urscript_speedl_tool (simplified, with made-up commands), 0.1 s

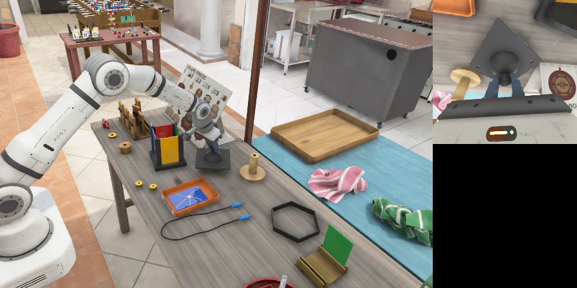R 17 714 1069, 28 92 26, -69 1 72, 25. Camera 810, 2 55 84, 100 -4 0

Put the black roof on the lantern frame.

speedl(in_tool([-0.054, 0.037, -0.224, -0.07, 0.01, -0.16]), a=5)
rq_move(255)
